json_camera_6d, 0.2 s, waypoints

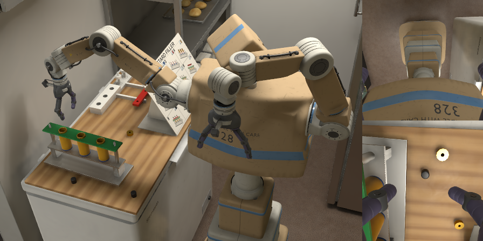R -468 -38 2003, 5 78 62, 37 -59 72, 62, tips 0 -39 146, 0 39 147. L 126 84 1413, 5 78 63, -93 -19 31, 126, tips 0 75 146, 0 -74 147. Base. Camera 1390, -5 -78 -63
{"right": {"position": [-0.468, -0.038, 2.003], "rotation": [-0.926, -0.199, 0.320, 0.374, -0.590, 0.716], "gripper": 0.062, "thumb": [0.000, -0.039, 0.146], "index": [0.000, 0.039, 0.147]}, "left": {"position": [0.126, 0.084, 1.413], "rotation": [-0.360, 0.600, -0.714, -0.931, -0.188, 0.312], "gripper": 0.126, "thumb": [0.000, 0.075, 0.146], "index": [0.000, -0.074, 0.147]}, "base": [0.000, 0.000, 0.000]}

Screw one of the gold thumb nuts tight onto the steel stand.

{"right": {"position": [-0.466, -0.026, 2.052], "rotation": [-0.915, -0.223, 0.336, 0.402, -0.586, 0.704], "gripper": 0.061, "thumb": [0.000, -0.040, 0.146], "index": [0.000, 0.038, 0.147]}, "left": {"position": [0.125, 0.084, 1.413], "rotation": [-0.360, 0.599, -0.715, -0.931, -0.188, 0.312], "gripper": 0.126, "thumb": [0.000, 0.075, 0.146], "index": [0.000, -0.074, 0.147]}, "base": [0.001, 0.000, 0.000]}
